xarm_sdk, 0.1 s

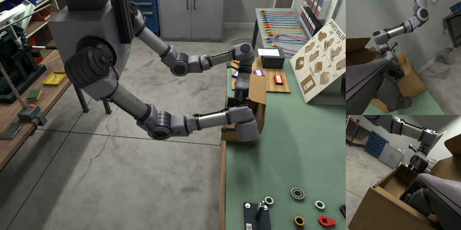R 549 -23 853, 0 33 -94, 18 93 32, 0, tips 21 44 81, 21 51 126, 5 43 74, -11 40 66, -27 37 60. L 553 118 890, -6 -24 -97, 14 96 -25, 40, tips 15 -19 124, 23 -74 125, 5 -75 125, -11 -40 71, -27 -38 59. Base. Camera 367 -829 1660, -10 73 -67, 99 9 -5
right.set_servo_cartesian([549.2, -22.8, 853.0, 161.2, -3.6, 170.3])
right.set_gripper_position(0)
right.move_thumb(20.7, 43.8, 80.8)
right.move_index(20.7, 50.9, 125.7)
right.move_middle(5.0, 43.3, 74.3)
right.move_ring(-11.3, 40.0, 66.0)
right.move_little(-27.0, 37.2, 59.8)
left.set_servo_cartesian([553.5, 118.2, 889.8, -165.7, -1.3, 171.2])
left.set_gripper_position(353)
left.move_thumb(14.5, -19.5, 124.1)
left.move_index(22.9, -74.1, 125.2)
left.move_middle(5.0, -74.7, 125.0)
left.move_ring(-11.2, -40.2, 71.0)
left.move_little(-27.1, -38.0, 59.1)
base.move(0.0, 0.0, 0.0)

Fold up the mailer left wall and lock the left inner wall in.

right.set_servo_cartesian([543.0, -24.3, 842.6, 161.9, -4.0, 170.4])
right.move_thumb(20.7, 43.7, 80.8)
right.move_index(20.6, 55.3, 126.2)
right.move_middle(5.0, 43.7, 73.9)
right.move_ring(-11.2, 40.0, 65.9)
right.move_little(-26.9, 37.2, 59.7)
left.set_servo_cartesian([551.6, 115.6, 912.9, -165.1, -0.6, 170.6])
left.set_gripper_position(355)
left.move_thumb(14.7, -19.8, 123.9)
left.move_index(23.0, -73.3, 125.2)
left.move_middle(5.0, -75.0, 124.7)
left.move_ring(-11.1, -42.6, 75.6)
left.move_little(-27.4, -38.0, 58.6)
base.move(-0.1, 0.1, 0.0)
